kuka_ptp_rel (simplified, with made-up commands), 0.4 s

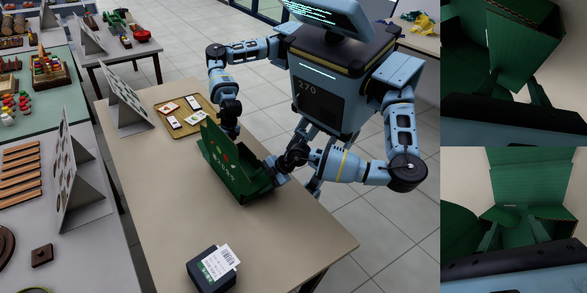R joints 108 32 -105 100 74 -70 -20, 514 -134 83, 18 2 -98, -98 -4 -18, 56. L joints 86 42 -84 109 49 -53 73, 536 104 91, 46 -40 -79, 12 91 -39, 58. Torso joints 445. Base. Camera 1051 527 888, -45 -58 -68, -79 62 -1

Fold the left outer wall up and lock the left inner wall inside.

R: PTP_REL {A1 -0.21, A2 -0.04, A3 -0.05, A4 -0.33, A5 0.05, A6 0.17, A7 -0.26}
R: GRIP(56.9)
L: PTP_REL {A1 0.85, A2 -8.08, A3 -6.31, A4 -1.79, A5 -14.45, A6 -13.64, A7 5.08}
L: GRIP(24.4)
